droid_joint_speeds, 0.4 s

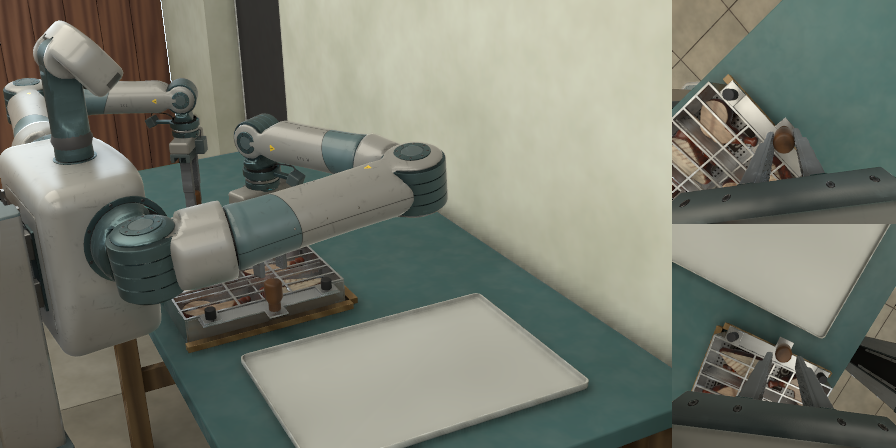R joints 96 14 -85 128 -82 92 -166, 385 7 151, 0 0 -100, -98 -18 0, 42. L joints 121 84 -123 113 -88 87 168, 454 540 98, -1 0 -100, 64 77 0, 34. Torso joints 769. Base. Camera -307 -1420 929, 46 79 -40, 85 -53 -5

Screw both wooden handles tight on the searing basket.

[-0.03, 0.01, -0.02, 0.00, -0.04, -0.01, 0.00, 0.67, 0.00, 0.00, 0.00, 0.00, 0.00, 0.00, 0.00, 0.78, 0.000, 0.000, 0.000, 0.000]
